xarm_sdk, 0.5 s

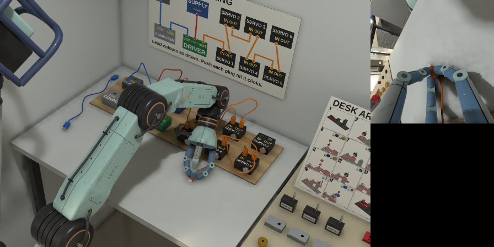R 420 -119 16, -69 -20 -70, 67 20 -72, 11, tips 0 -12 147, 14 4 146, -14 4 146. Base. Camera -564 -673 1152, 66 40 -64, 56 -83 5
arm.set_servo_cartesian([419.7, -119.5, 15.5, -134.1, 0.1, 106.4])
arm.set_gripper_position(68)
arm.move_thumb(0.0, -12.4, 146.8)
arm.move_index(13.8, 4.2, 146.5)
arm.move_middle(-13.6, 4.3, 146.5)
base.move(0.0, 0.0, 0.0)

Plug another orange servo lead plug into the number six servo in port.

arm.set_servo_cartesian([418.6, -119.9, 6.1, -134.1, 0.0, 106.4])
arm.set_gripper_position(0)
arm.move_thumb(0.0, 10.0, 133.6)
arm.move_index(-12.1, -7.0, 128.6)
arm.move_middle(12.3, -6.8, 128.5)
base.move(-0.1, 0.1, 0.0)
